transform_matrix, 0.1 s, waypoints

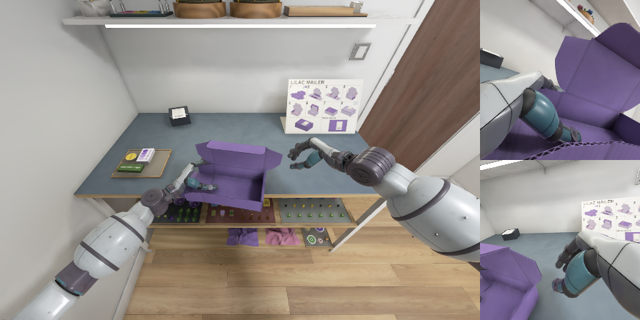R 669 -208 972, 20 62 -76, 98 -10 17, 26, tips 21 35 153, 30 81 155, 6 81 154. L 697 124 847, 23 -90 -38, -91 -6 -42, 91, tips 37 -4 154, 30 -115 155, 6 -115 155. Base. Head 0 45. Camera 195 -1 1446, 71 0 -71, 0 -100 0
right matrix: -0.033 0.980 0.198 0.669 0.776 -0.099 0.623 -0.208 0.630 0.174 -0.757 0.972; gripper: 0.026; thumb: 0.021 0.035 0.153; index: 0.030 0.081 0.155; middle: 0.006 0.081 0.154
left matrix: -0.351 -0.908 0.229 0.697 -0.438 -0.057 -0.897 0.124 0.828 -0.415 -0.378 0.847; gripper: 0.091; thumb: 0.037 -0.004 0.154; index: 0.030 -0.115 0.155; middle: 0.006 -0.115 0.155
base: 0.000 0.000 0.000
head: 0.002 0.784

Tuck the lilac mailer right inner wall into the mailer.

right matrix: -0.097 0.974 0.207 0.619 0.807 -0.045 0.589 -0.198 0.583 0.224 -0.781 0.962; gripper: 0.030; thumb: 0.021 0.034 0.153; index: 0.030 0.082 0.155; middle: 0.006 0.082 0.154
left matrix: -0.358 -0.903 0.238 0.698 -0.446 -0.059 -0.893 0.123 0.820 -0.426 -0.381 0.838; gripper: 0.094; thumb: 0.021 0.000 0.153; index: 0.029 -0.113 0.155; middle: 0.006 -0.113 0.155
head: -0.015 0.785
